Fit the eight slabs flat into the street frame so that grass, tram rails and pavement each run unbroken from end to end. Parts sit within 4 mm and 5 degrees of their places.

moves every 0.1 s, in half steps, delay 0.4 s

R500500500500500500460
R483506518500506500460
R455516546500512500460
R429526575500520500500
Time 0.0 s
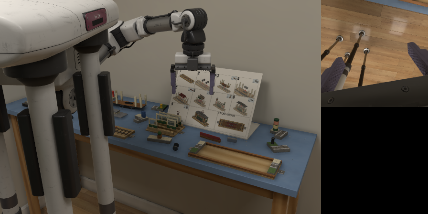C522 R526587502501600500599499489110e459548560

R415532591500524500460e388542549
R410534596500526502460e365524540
R408534598500526502472e357518527
R406534598500526502500e353510512
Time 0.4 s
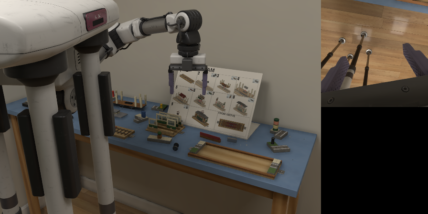C522 R520589507501600500599499483087e455550563

R408534598500528502500e354520504
R408534598500528502500e356510488
R408534596500526500500e364520479
R408534598500526500500e368508465
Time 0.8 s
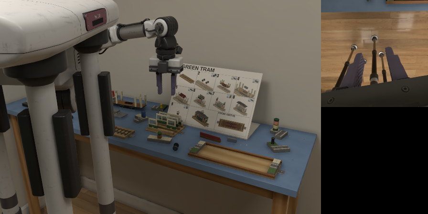C522 R505595524501600500595499468038e430556571

R408534598500528500500e382524463
R408532598500528502500e394534463
R410534596500526500500e403524456
R410534598500526500500e412512451
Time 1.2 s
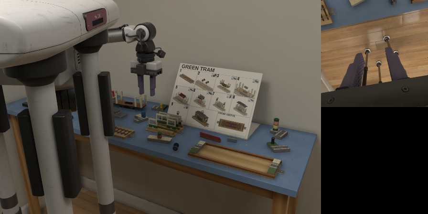C522 R484603546501600500586499449038e401560570

R408534598502528500500e427522456
R410532598502528500500e438540463
R409534600502528500500e448542467
R409534600500526500500e458534470
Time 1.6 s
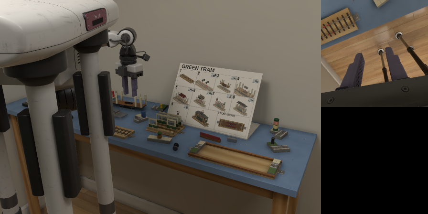C522 R465610566501600499575499434038e378565562

R410534598500528500500e469526476
R410532598502528500500
R409534600502528500500
R409534600502526500500
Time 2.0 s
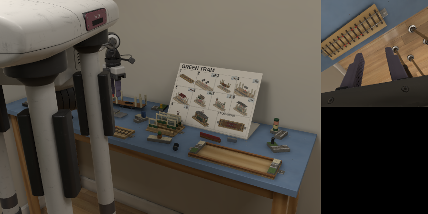C522 R447617586501600499562499421038e365572554

R409534600502526500500e496518497
R409532600502528500500e503512505
R409532600502528500500e512508514
R418532596502526500500e519510521
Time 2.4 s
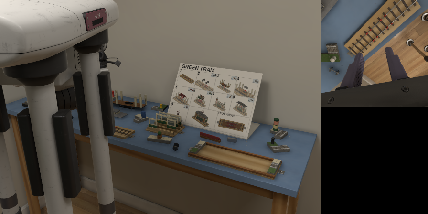C522 R428624605501600499546499411038e359577549

R425530589502522500500e523510521
R447518563502516500500e520504519
R477506531
hold
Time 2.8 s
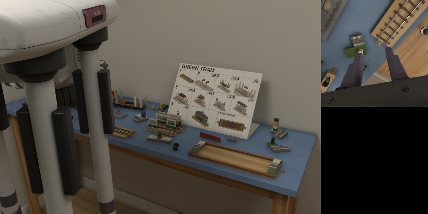C522 R409630625500600499529499404038e359581550

hold
hold
hold
R500500500
